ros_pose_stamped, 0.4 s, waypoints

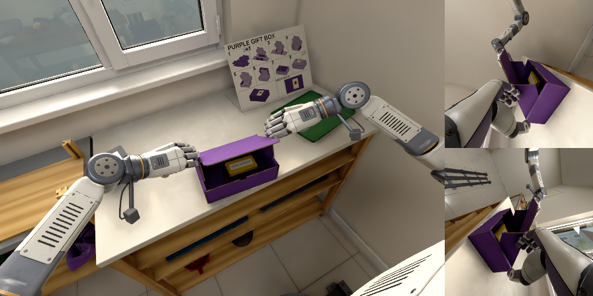R 528 -153 982, 53 26 -81, -7 96 26, 51, tips 15 14 125, 21 78 126, 4 83 126, -13 80 122, -28 82 109. L 559 155 982, 48 -36 -80, 26 93 -26, 51, tips 16 -14 124, 21 -78 126, 4 -82 126, -12 -80 122, -28 -82 109. Base. Camera 157 179 1440, 65 -24 -72, -43 -90 -9
right_pose: {position: {x: 0.5275, y: -0.1532, z: 0.9819}, orientation: {x: 0.001, y: 0.950, z: 0.137, w: 0.280}}
right_gripper: {position: 0.0513}
right_thumb: {thumb_x: 0.0154, thumb_y: 0.0140, thumb_z: 0.1246}
right_index: {index_x: 0.0215, index_y: 0.0781, index_z: 0.1255}
right_middle: {middle_x: 0.0038, middle_y: 0.0825, middle_z: 0.1256}
right_ring: {ring_x: -0.0127, ring_y: 0.0804, ring_z: 0.1220}
right_little: {little_x: -0.0278, little_y: 0.0822, little_z: 0.1093}
left_pose: {position: {x: 0.5591, y: 0.1550, z: 0.9817}, orientation: {x: 0.089, y: 0.946, z: -0.164, w: 0.267}}
left_gripper: {position: 0.0511}
left_thumb: {thumb_x: 0.0155, thumb_y: -0.0143, thumb_z: 0.1240}
left_index: {index_x: 0.0213, index_y: -0.0784, index_z: 0.1261}
left_middle: {middle_x: 0.0037, middle_y: -0.0824, middle_z: 0.1263}
left_ring: {ring_x: -0.0125, ring_y: -0.0800, ring_z: 0.1216}
left_little: {little_x: -0.0276, little_y: -0.0820, little_z: 0.1094}
base: {forward: 0.0000, left: 0.0000, turn_left: 0.000}

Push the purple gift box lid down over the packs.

right_pose: {position: {x: 0.5192, y: -0.1510, z: 0.9625}, orientation: {x: -0.013, y: 0.924, z: 0.126, w: 0.361}}
right_gripper: {position: 0.0554}
right_thumb: {thumb_x: 0.0155, thumb_y: 0.0139, thumb_z: 0.1246}
right_index: {index_x: 0.0207, index_y: 0.0829, index_z: 0.1255}
right_middle: {middle_x: 0.0048, middle_y: 0.0840, middle_z: 0.1266}
right_ring: {ring_x: -0.0127, ring_y: 0.0803, ring_z: 0.1220}
left_pose: {position: {x: 0.5508, y: 0.1534, z: 0.9618}, orientation: {x: 0.102, y: 0.917, z: -0.162, w: 0.351}}
left_gripper: {position: 0.0536}
left_thumb: {thumb_x: 0.0156, thumb_y: -0.0138, thumb_z: 0.1242}
left_index: {index_x: 0.0212, index_y: -0.0824, index_z: 0.1251}
left_middle: {middle_x: 0.0042, middle_y: -0.0839, middle_z: 0.1263}
left_ring: {ring_x: -0.0125, ring_y: -0.0803, ring_z: 0.1217}
left_little: {little_x: -0.0271, little_y: -0.0824, little_z: 0.1088}
base: {forward: 0.0000, left: 0.0003, turn_left: 0.000}
